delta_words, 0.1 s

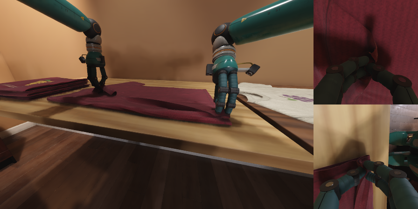R 177 116 257, -16 82 -56, -22 -58 -79, 0, tips 0 -8 145, 12 4 146, -12 6 147. L -276 105 503, -2 100 -8, 25 8 96, 0, tips 0 8 145, 12 -2 146, -12 -5 146. Base. Head 15 22. Camera 151, 0 37 93, 100 0 0

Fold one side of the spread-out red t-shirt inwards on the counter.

R down 1 away 2 tipnear 1 open 1t500526484i500479488m500478488 L right 1 down 2 away 5 tipaway 0t500473484i500520488m500520489
